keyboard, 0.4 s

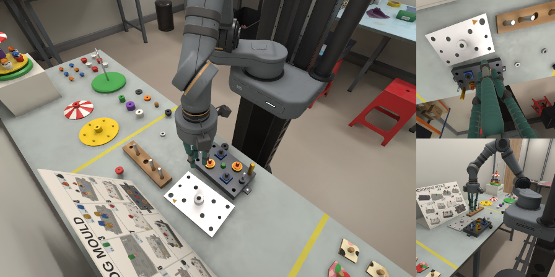R -14 532 346, 1 100 1, -98 1 22, 26. Base. Camera 657, 3 78 63, 100 -3 0

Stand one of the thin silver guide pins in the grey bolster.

> a87 f3 s5
